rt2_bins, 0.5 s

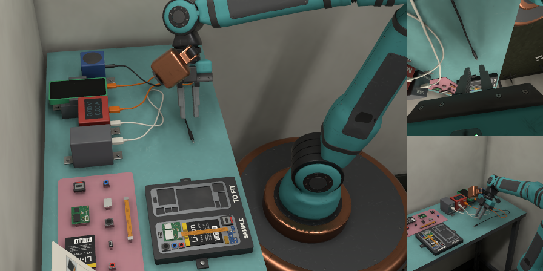R 409 -123 886, 20 50 -84, -93 37 0, 20. Camera 940 726 1806, -40 -59 -70, -85 52 5

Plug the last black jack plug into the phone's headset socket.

0 128 131 121 128 130 137 208
